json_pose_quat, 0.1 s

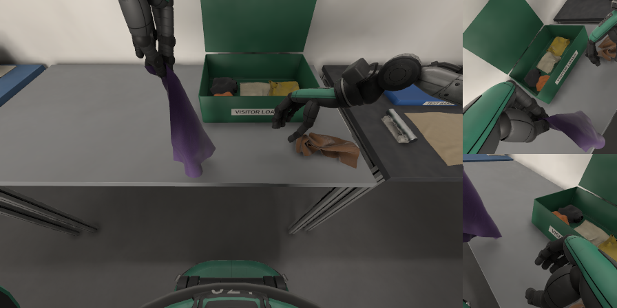R 448 -133 154, -24 36 -90, 85 53 -2, 39, tips 15 20 124, 21 73 125, 4 74 126, -13 74 122, -27 77 109. L 415 109 332, -4 3 -100, -91 42 5, 0, tips 16 -41 125, 21 -52 126, 4 -49 126, -13 -47 122, -28 -49 110. Base. Head 0 46. Camera 139 0 474, 59 0 -81, 0 -100 0
{"right": {"position": [0.448, -0.133, 0.154], "rotation": [0.200, -0.475, -0.851, -0.102], "gripper": 0.039, "thumb": [0.015, 0.020, 0.124], "index": [0.021, 0.073, 0.125], "middle": [0.004, 0.074, 0.126], "ring": [-0.013, 0.074, 0.122], "little": [-0.027, 0.077, 0.109]}, "left": {"position": [0.415, 0.109, 0.332], "rotation": [0.010, 0.538, -0.843, -0.022], "gripper": 0.000, "thumb": [0.016, -0.041, 0.125], "index": [0.021, -0.052, 0.126], "middle": [0.004, -0.049, 0.126], "ring": [-0.013, -0.047, 0.122], "little": [-0.028, -0.049, 0.110]}, "base": [0.000, 0.000, 0.000], "head": [0.001, 0.798]}

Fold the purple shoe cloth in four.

{"right": {"position": [0.456, -0.129, 0.162], "rotation": [0.218, -0.466, -0.851, -0.105], "middle": [0.004, 0.074, 0.125], "ring": [-0.013, 0.075, 0.122], "little": [-0.028, 0.076, 0.109]}, "left": {"position": [0.416, 0.106, 0.332], "rotation": [0.009, 0.489, -0.872, -0.023], "thumb": [0.016, -0.058, 0.119], "index": [0.020, -0.042, 0.122], "middle": [0.005, -0.044, 0.123]}, "head": [0.001, 0.796]}
